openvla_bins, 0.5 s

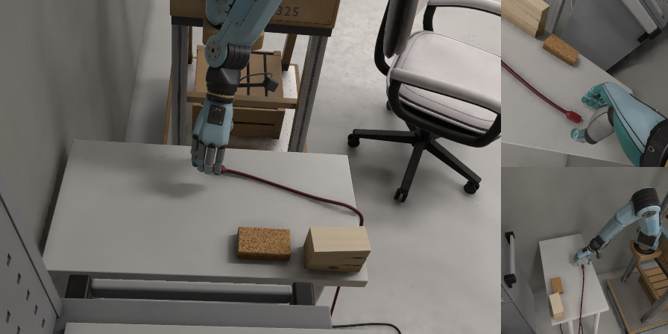R -74 -22 1175, -11 62 78, -16 76 -62, 59, tips 15 9 124, 21 83 125, 4 83 125, -13 84 122, -28 85 110. Camera 964, 10 -61 -78

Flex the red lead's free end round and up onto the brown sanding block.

127 139 141 129 120 116 91 128 135 128 128 122 128 128 121 128 128 121 128 128 120 128
